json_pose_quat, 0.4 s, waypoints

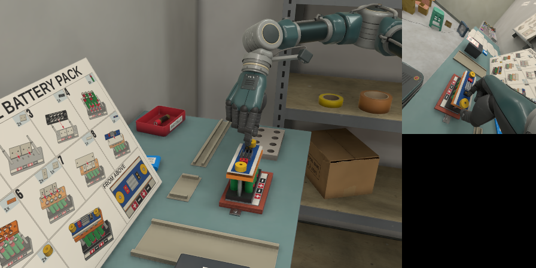R 455 -148 111, 0 -1 -100, 5 100 -1, 20, tips 15 23 124, 15 71 125, 7 44 74, -10 40 66, -22 39 60. Base. Camera 289 666 517, 30 -85 -44, -94 -33 0
{"arm": {"position": [0.455, -0.148, 0.111], "rotation": [0.000, -0.025, -1.000, 0.006], "gripper": 0.020, "thumb": [0.015, 0.023, 0.124], "index": [0.015, 0.071, 0.125], "middle": [0.007, 0.044, 0.074], "ring": [-0.010, 0.040, 0.066], "little": [-0.022, 0.039, 0.060]}, "base": [0.000, 0.000, 0.000]}

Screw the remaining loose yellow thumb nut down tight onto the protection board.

{"arm": {"rotation": [0.001, 0.430, -0.903, 0.003], "thumb": [0.014, 0.022, 0.125], "middle": [0.007, 0.043, 0.074], "ring": [-0.010, 0.040, 0.065]}}
